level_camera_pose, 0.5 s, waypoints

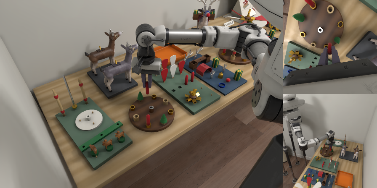R 1 560 671, 1 100 0, -98 1 19, 12. Base. Camera 679, -3 67 74, 100 4 0
R500640418501600500402501519012 B500500500

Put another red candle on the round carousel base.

R484645407500600500402500519000
